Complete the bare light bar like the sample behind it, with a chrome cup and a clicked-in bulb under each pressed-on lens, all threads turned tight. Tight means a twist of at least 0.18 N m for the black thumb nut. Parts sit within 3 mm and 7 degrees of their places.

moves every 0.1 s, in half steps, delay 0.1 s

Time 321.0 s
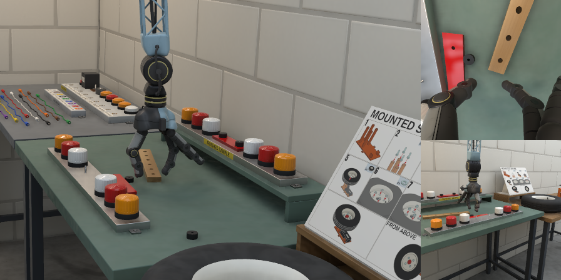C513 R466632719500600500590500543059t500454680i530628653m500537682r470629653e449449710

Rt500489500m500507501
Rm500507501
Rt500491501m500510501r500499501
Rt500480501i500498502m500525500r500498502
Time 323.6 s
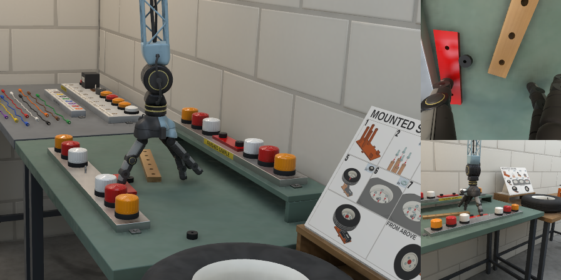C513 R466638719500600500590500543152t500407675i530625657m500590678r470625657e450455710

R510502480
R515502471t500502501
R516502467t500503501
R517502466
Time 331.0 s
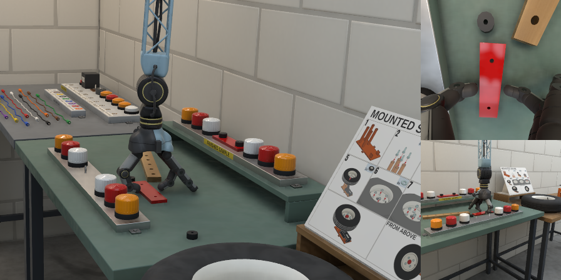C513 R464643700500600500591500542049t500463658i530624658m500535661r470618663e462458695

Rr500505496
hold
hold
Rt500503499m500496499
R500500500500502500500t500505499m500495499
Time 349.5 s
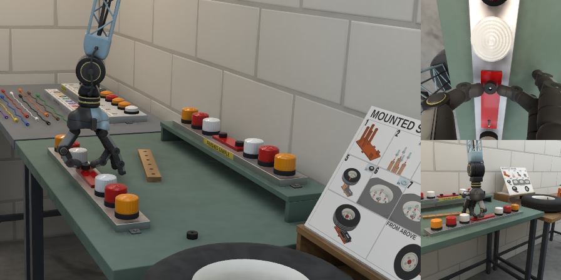C513 R417635723496600498591504541024t500475658i530595677m500522660r470596676e439452721

R497500501m500503500
R481502507501496496500m500502500
R468506509502492492500t500500499i500512493r500512494e496512505
R482504498502494492500t500501500i500517491r500517490e508512494
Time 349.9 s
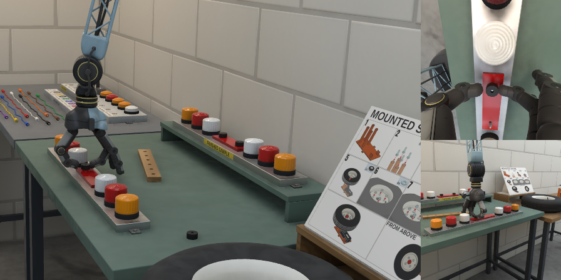C513 R415635724498600499591502542030t500472658i530595677m500526661r470596676e438452722

R503502484i500516491m500497499e520506483
R511502472i500510494e526508477
R506502466m500495498e529508474
R499500464m500494498e530510472
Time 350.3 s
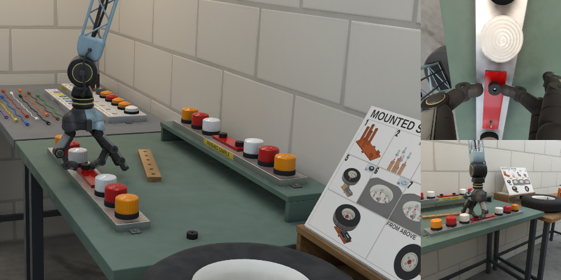C513 R416636721501600500590500544032t500473658i530612667m500528661r470612666e441454719

R497500468m500493497e527504475
R520500498m500493497e506496494
R543500530e483488516
R526500537i500506496m500501501r500506496e473488525
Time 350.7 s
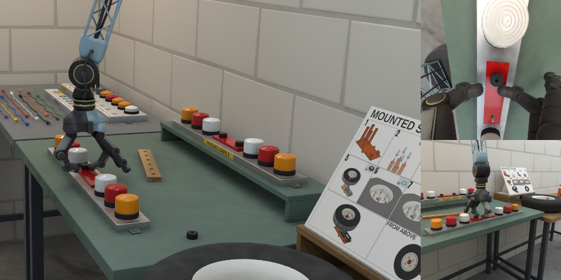C513 R419636718500600500590500544025t500473658i530613666m500522659r470613666e445455715

R495500530i500509493r500509494e473496525
R484500531m500503501e468498530
R491500537t500503499e465494531
R502500540500500500500t500504498r500502498e463496530
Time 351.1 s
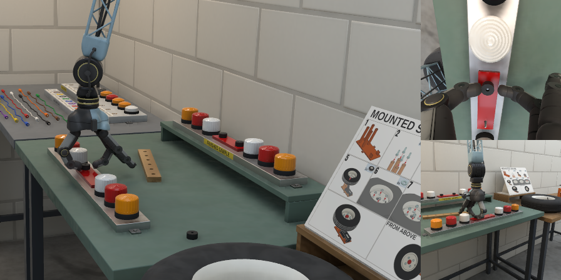C513 R418636725500600500590500544030t500470659i530619662m500524660r470621661e440453720

R504500533t500505498i500503498r500502498e466496527
R482500497r500502498
R461500463t500504498i500503497
R475502459t500501499i500502498
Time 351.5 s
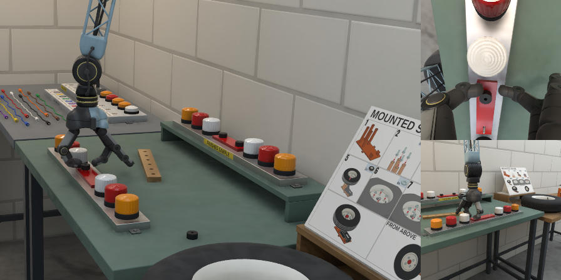C513 R415636728500600500590500544027t500474658i530620661m500525660r470619662e434453725

R503500470t500499500i500503497
R511500470t500499501m500497500r500503497
R507502464t500499501
R499502462m500494499r500503497
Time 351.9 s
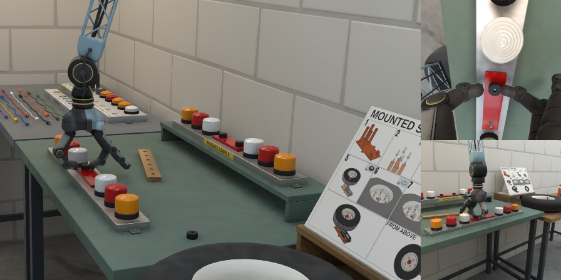C513 R416636720500600500590500544032t500474658i530623658m500529661r470618663e442454718

R498500468m500493498r500506495
R521500498m500493498
R542500532
R525500539i500501499m500501500r500504496
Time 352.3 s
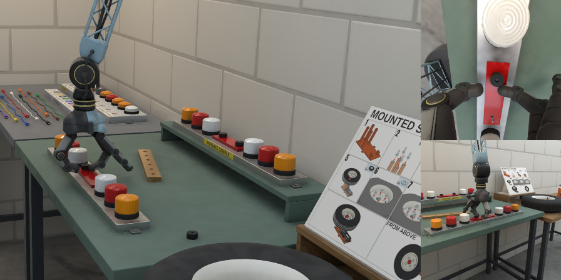C513 R419636718500600500590500544026t500474658i530623658m500522660r470622660e445455715

R495500530
R487500529r500502498
R493500536r500503497
R502500540t500504499r500503497
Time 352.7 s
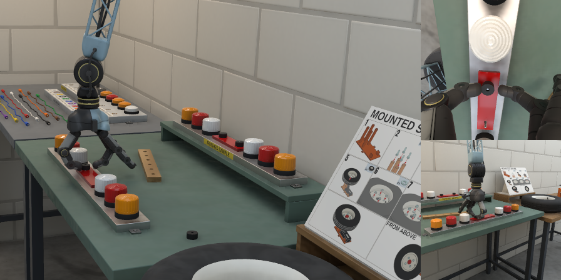C513 R418636725500600500590500544030t500470659i530624657m500524660r470621660e439453720

R504500535t500505498r500505496
R484500499r500503497
R461500463t500505498r500504496
R473500458t500501500r500501499
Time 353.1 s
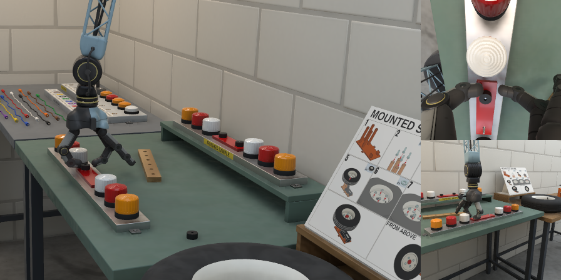C513 R414636726500600500590500544026t500474657i530624657m500524660r470624658e436453723

R503500470t500499500r500501499
R511502470
R507502464m500495499
R499500462e535508467
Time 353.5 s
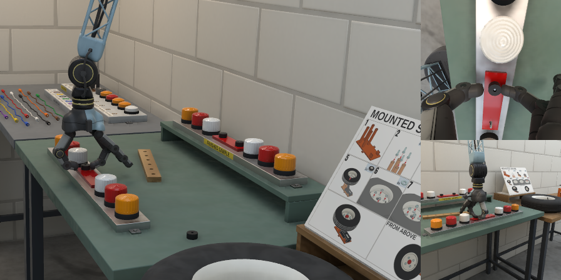C513 R416636721500600500590500544032t500474657i530624657m500529661r470624657e440454720

R498500468m500493498
R521500500t500500501m500493498
R542500532m500497499
R526500537m500501500
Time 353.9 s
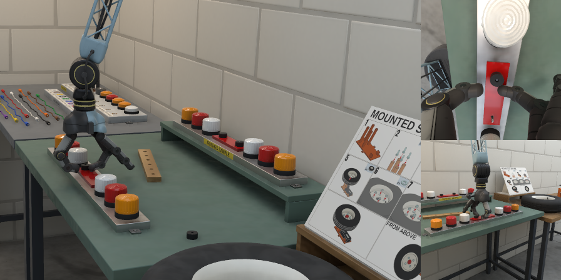C513 R419636719500600500590500544025t500474658i530624657m500522660r470625657e445455715

R495500530
R486500531
R492500537t500502499
R502500540m500501500
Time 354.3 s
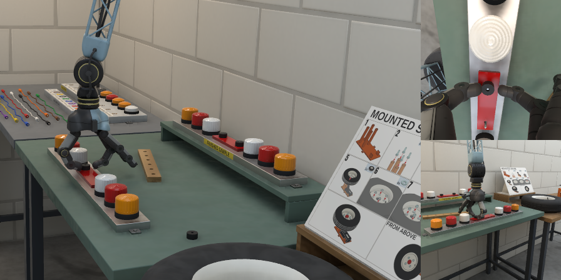C513 R418636725500600500590500544030t500471659i530624657m500524660r470625657e439453720

R504500535t500505498
R484500499
R461500463t500505498
R473500458t500501499
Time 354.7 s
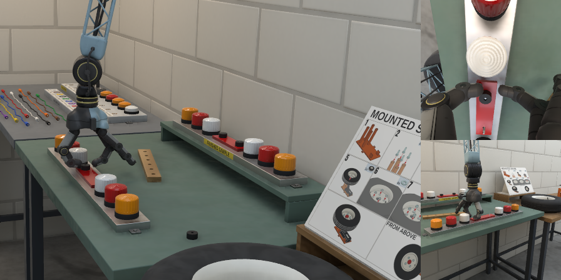C513 R414636726500600500590500544027t500474657i530624657m500524660r470625657e436454723

R503500470t500499500
R511502470
R507500464m500495499
R499500462m500494499
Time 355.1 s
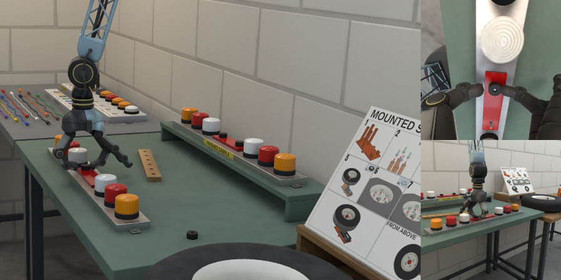C513 R416636721500600500590500544032t500474657i530624657m500529661r470625657e440454720

R498500468m500493498
R521500500m500493498
R544500533
R526500537m500501500
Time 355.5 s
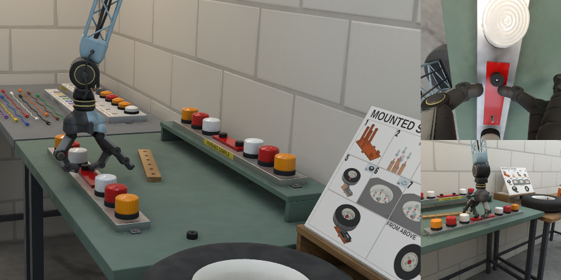C513 R419636719500600500590500544026t500474657i530624657m500522659r470625657e445455716

R495500530
R486500531
R491500537
R501500542t500504499
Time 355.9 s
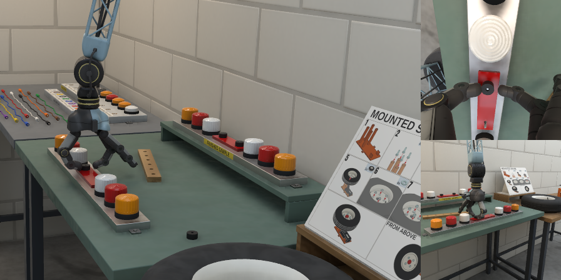C513 R418636725500600500590500544030t500470658i530624657m500524660r470625657e439453721

R509500538t500505499
R509500524t500506499
R506500508t500505499
Rt500502500
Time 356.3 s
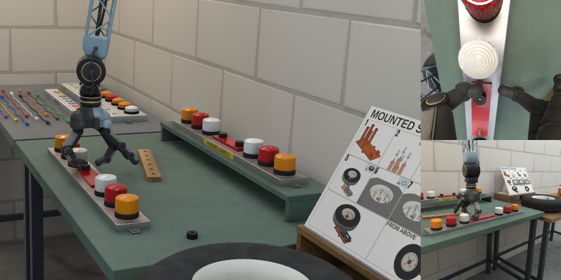C513 R419636731500600500590500544026t500474658i530624657m500524660r470625657e432452727

hold
R495500494
R475500473t500500499e527508479
R455500455
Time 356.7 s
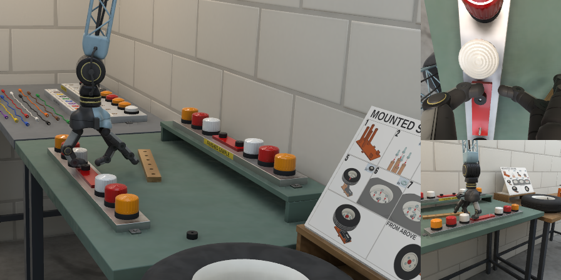C513 R418636730500600500590500544026t500475658i530624657m500524660r470625657e432452726

R474500456t500499500
R503500470
R511502470t500499500
R506502466m500495499
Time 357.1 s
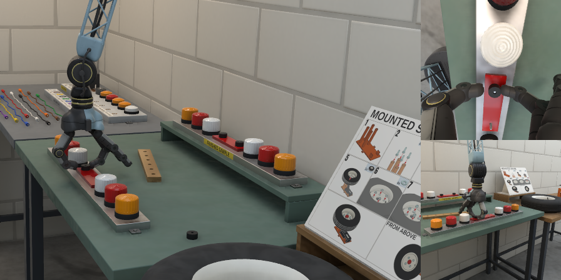C513 R415636723500600500590500544031t500475658i530624657m500528661r470625657e439454721

R499500462t500499500m500494499
R497500468m500493498
R521500500m500493498
R542500532m500497499
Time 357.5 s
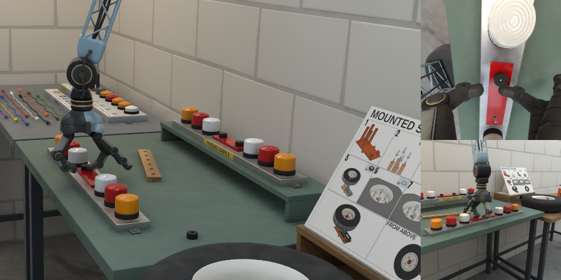C513 R417636717500600500590500544026t500474657i530624657m500523660r470625657e445455715

R526500537m500501500
R495500530
R486500531m500502501
R492500537
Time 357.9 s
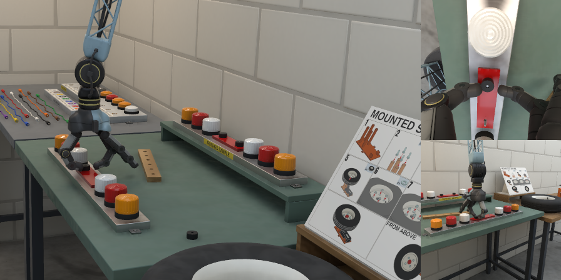C513 R419636723499600500590501544029t500471658i530624657m500523660r470625657e441453719

R502500540t500504499
R504500535
R484500499t500506499
R461500463t500505499
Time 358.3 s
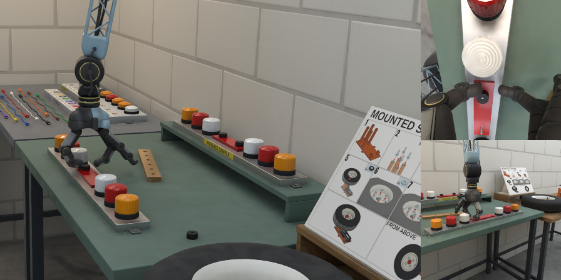C513 R418636730500600500590500544028t500473658i530624657m500524660r470625657e434453725

R475500459t500501500
R503500470t500499500
R511502470
R506500466m500495498e532506470
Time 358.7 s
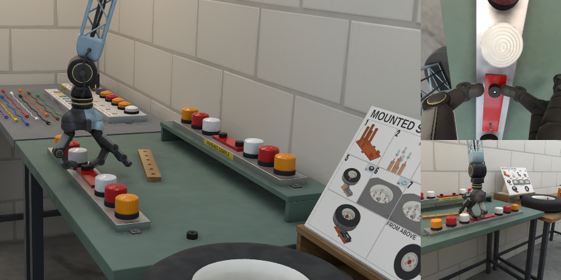C513 R415636723500600500590500544031t500475658i530624657m500528661r470625657e439454721

R499500462m500494498e535508467
R498500468m500493497
R521500500m500493497
R542500532m500498499
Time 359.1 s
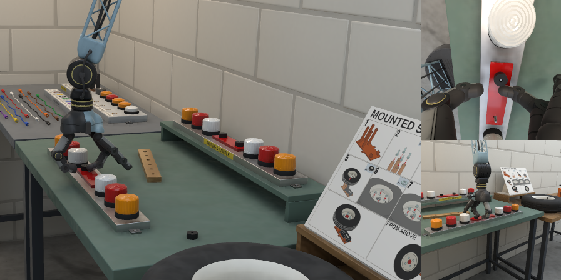C513 R417636717500600500590500544026t500474658i530624657m500523659r470625657e445455715

R526500537m500501501
R495500530m500502501
R486500531
R492500537
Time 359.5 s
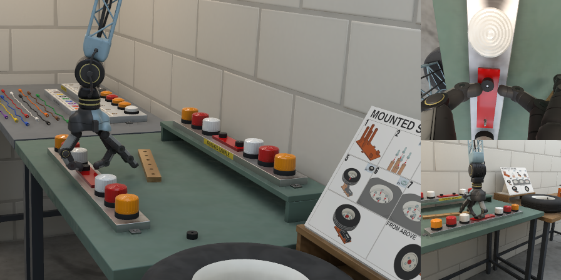C513 R419636724500600500590501544029t500471659i530624657m500523660r470625657e439453720

R502500540
R506500533t500505498
R487500500
R465500464t500505498
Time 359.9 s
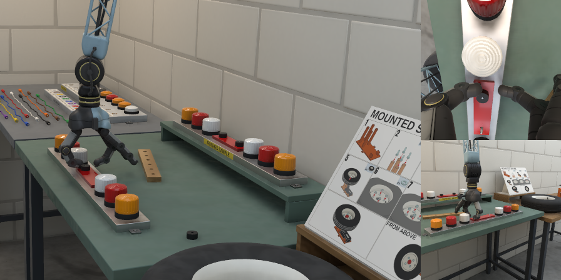C513 R417636729500600500590500544027t500473658i530624657m500524660r470625657e434453725

R478500457
R504500468t500500501
R509502471t500499501
R506502468t500498501
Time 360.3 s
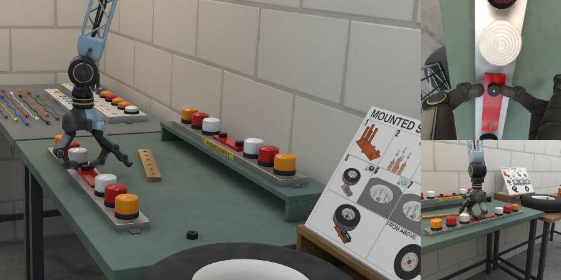C513 R416636723500600500590500544029t500475657i530624657m500527661r470625657e439454721

R499500464m500496499
R497500470m500495499
R516500501m500495499
R536500532m500498500
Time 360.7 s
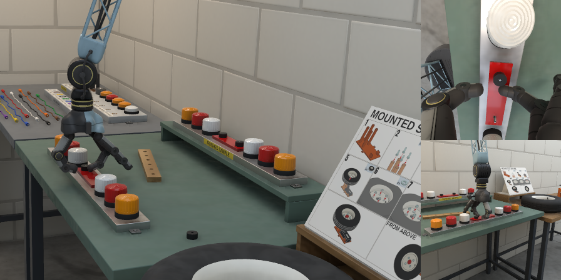C513 R416636716500600500590500544027t500474658i530624657m500524660r470625657e445455716

R522500538m500501500
R495500530
R487498529
R494500534t500502499
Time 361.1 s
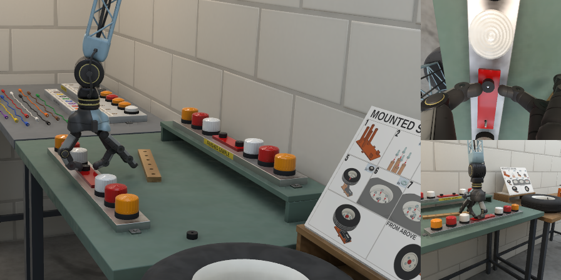C513 R419636723500600500590500544029t500472659i530624657m500524660r470625657e440454720

R501500538t500503499
R504500533t500504498
R487500500t500505498
R467500465e531510476
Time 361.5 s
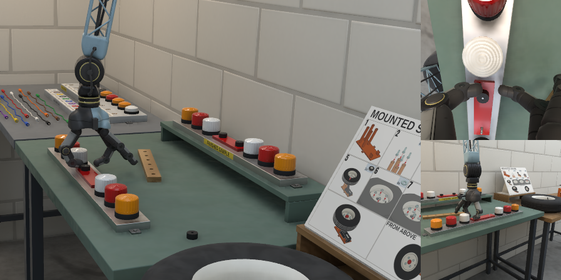C513 R418636730500600500590500544029t500473658i530624657m500524660r470625657e434453725

R480500458t500501500e542514465
R504500468e534506471
R511500472t500499500
R506500468t500499500m500496499
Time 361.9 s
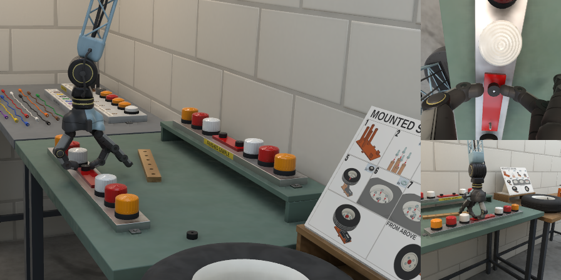C513 R416636723500600500590500544030t500474658i530624657m500528661r470625657e440454720

R499500464
R497500470m500495498
R516500501m500495498
R534500532m500498499
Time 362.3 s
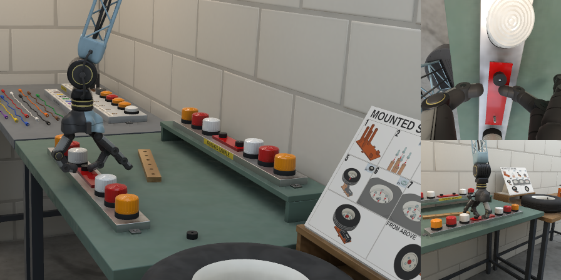C513 R416636716500600500590500544027t500474657i530624657m500524660r470625657e445455715

R522500538m500501500
R495500530m500501501
R488498532t500501500m500501501
R493500536
